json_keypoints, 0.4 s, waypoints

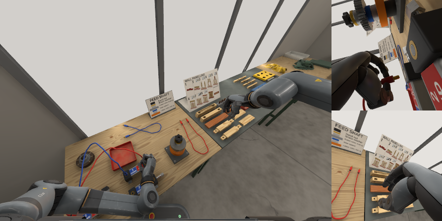R 503 -308 351, 0 0 -100, 100 0 0, 27, tips 17 25 124, 25 68 124, 6 69 125, -15 69 121. L 384 135 91, 62 69 -38, -78 60 -19, 3, tips 18 -32 107, 25 -57 108, 6 -45 64, -14 -43 57. Base. Camera 131 0 749, 70 0 -71, 0 -100 0
{"right": {"points": [502.6, -307.7, 470.8, 478.9, -308.1, 350.8, 526.3, -308.1, 350.8], "thumb": [16.8, 24.7, 123.8], "index": [25.5, 68.4, 124.4], "middle": [5.6, 68.7, 124.8], "ring": [-14.6, 69.1, 121.2]}, "left": {"points": [310.1, 52.8, 136.8, 375.2, 142.0, 88.4, 392.9, 128.5, 92.7], "thumb": [17.6, -31.8, 106.8], "index": [24.9, -56.9, 108.3], "middle": [5.6, -45.1, 63.6], "ring": [-13.5, -42.7, 56.7]}, "base": [0.0, 0.0, 0.000]}

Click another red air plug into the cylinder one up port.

{"right": {"points": [502.7, -307.8, 470.7, 479.0, -308.2, 350.8, 526.3, -308.2, 350.7], "thumb": [17.1, 24.7, 123.1], "index": [25.3, 68.6, 124.4], "middle": [5.6, 68.7, 125.0], "ring": [-14.9, 69.4, 121.2]}, "left": {"points": [309.3, 49.9, 127.3, 375.5, 138.3, 79.2, 391.1, 126.4, 82.9], "thumb": [19.2, -38.6, 104.1], "index": [24.9, -50.9, 105.3], "middle": [5.6, -45.1, 63.7], "ring": [-13.4, -42.2, 56.1]}}
